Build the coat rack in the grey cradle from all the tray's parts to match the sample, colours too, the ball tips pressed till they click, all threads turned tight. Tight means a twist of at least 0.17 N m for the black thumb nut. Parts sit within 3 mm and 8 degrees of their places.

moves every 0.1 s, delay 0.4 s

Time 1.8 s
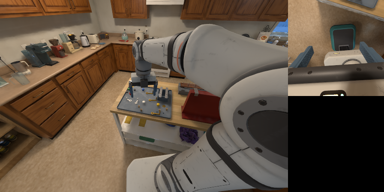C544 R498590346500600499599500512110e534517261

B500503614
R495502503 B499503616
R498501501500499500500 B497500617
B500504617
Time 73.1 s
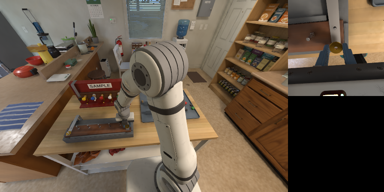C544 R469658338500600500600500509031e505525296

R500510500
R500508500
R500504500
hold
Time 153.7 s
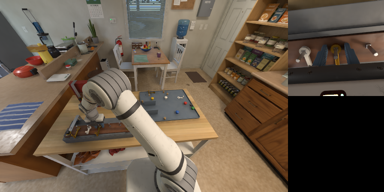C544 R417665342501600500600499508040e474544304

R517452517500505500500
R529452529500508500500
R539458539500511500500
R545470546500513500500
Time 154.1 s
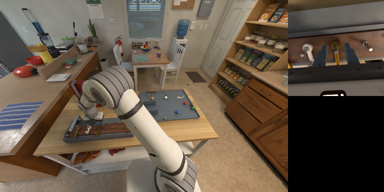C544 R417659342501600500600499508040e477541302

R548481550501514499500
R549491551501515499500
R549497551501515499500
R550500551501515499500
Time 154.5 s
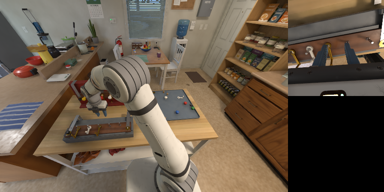C544 R425642351500600500600500499040e489533302

R549500551501514499500
R549500551501514500500
R549501550501515500500
R550500550501515499500
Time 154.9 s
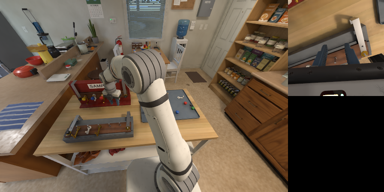C544 R448635373501600501597500476040e498532308

R549500550501515499500
R549503551502514499500
R549507551502514499500
R549514551501514499500
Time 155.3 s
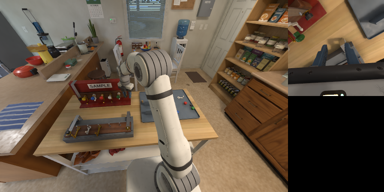C544 R468635394501600501590500456040e505536319

R548522550501514499500
R547530548501514499500
R545535546501514499500
R543539545501513499500
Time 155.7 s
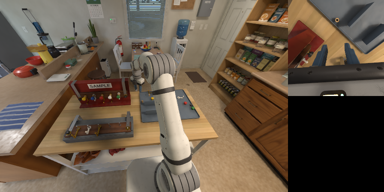C544 R489636415502600502579500439040e512543331

R543540545501513499500
R541538543501512499500
R537533538501511500500
R527525529501508500500
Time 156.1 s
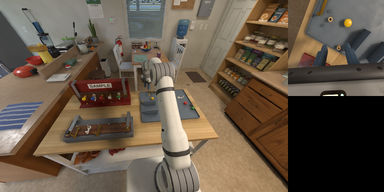C544 R508647435504600502565499424040e519558347

R516516517501505499500
R507508508
R502503502
hold
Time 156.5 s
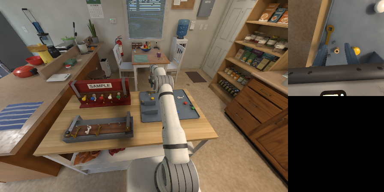C544 R523661451505600502552499415040e526583361

R499500500
hold
hold
hold
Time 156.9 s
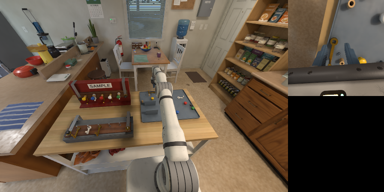C544 R530667457506600502547499412040e529595364

R497498500500494500494
R493497499501486499500
R486497498502473498493
R480496497503461497500
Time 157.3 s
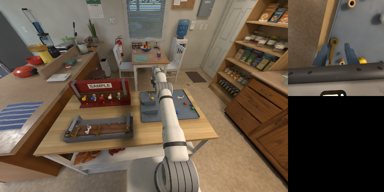C544 R530667457506600502547499412040e528595364

R476497498504452497500
R475499498505448497500
R476501497506449498500
R478501497505454499500
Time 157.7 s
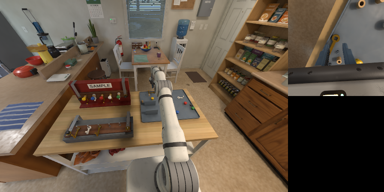C544 R526666457506600506569500428030e527590363

R484501498504466500500
R490502499502479500500
R495501499501490500500
hold
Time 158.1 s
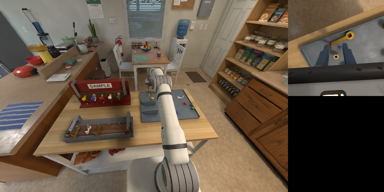C544 R517666456503599515598500483030e523580359

hold
R501500500500500500500
hold
hold
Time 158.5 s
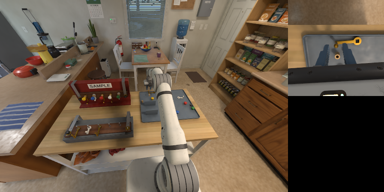C544 R512667456497598519598500518030e522577358

R500503499
R500507499
R500512499
R500513500
R500511500
R500508500
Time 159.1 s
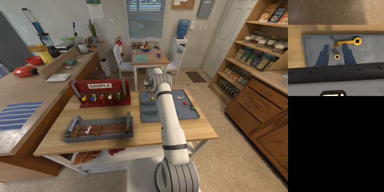C544 R512668456497598519598500518030e522577358

hold
hold
R500500500
hold
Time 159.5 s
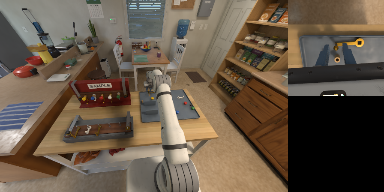C544 R512673456497598519598500518030e522579359

R500500500500500500495
hold
R500499499500500500495
R500499500500500500495
hold
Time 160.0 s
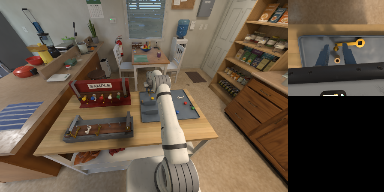C544 R512673456497598519598500518030e522580359

R500500500500500500495
hold
R500500499500500500495
hold
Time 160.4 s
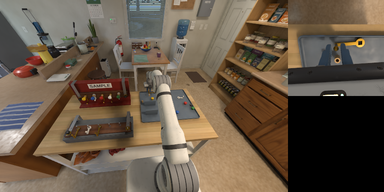C544 R512673455497598519598500518021e522580359

R500500500500500500497
hold
R500500500500500500497
R500499500500500500497
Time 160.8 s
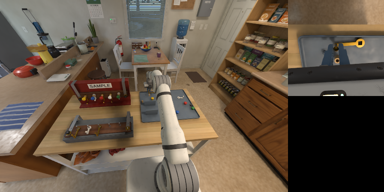C544 R512673456497598519598500518012e522580359

R500498500500500500497
R501497499
R504497499
R508498498
R514500497
R518500496
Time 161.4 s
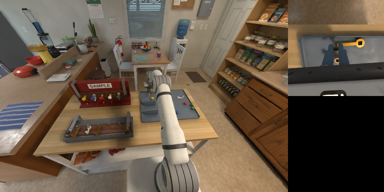C544 R512673456497598519598500518011e522580359

R519499497
R519499497
R519499496
R519499496
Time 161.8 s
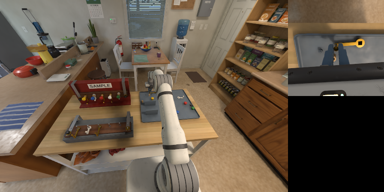C544 R515673455497598519598500518011e524578359

R515499496
R511500498
R506501499
R502502500
